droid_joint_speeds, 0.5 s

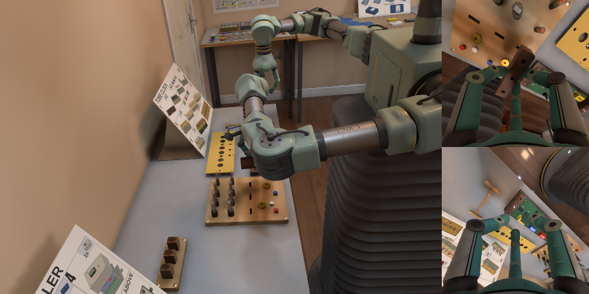R joints 95 75 -86 116 -126 121 80, 394 -405 200, 0 0 -100, -17 99 0, 25, tips 0 -20 147, 18 10 146, -18 10 147. L joints 80 7 -81 96 -142 123 16, 447 -46 123, 0 1 -100, 88 -48 0, 26, tips 0 21 146, 21 -12 147, -17 -9 145. Torso joints 362. Base. Camera 445 815 732, 11 -83 -54, -99 -5 -11

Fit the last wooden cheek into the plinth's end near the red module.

[0.01, -0.01, 0.00, 0.00, 0.00, 0.01, 0.00, 0.83, 0.000, 0.000, 0.000, 0.000, 0.000, 0.000, 0.000, 0.000, 0.000, -0.03, -0.32, -0.13, -0.23, 0.03, -0.17, 0.15, 0.92, 0.000, 0.000, 0.000, 0.000, 0.000, 0.000, 0.000, -0.002, 0.001, -0.003, 0.000, 0.000, 0.000]
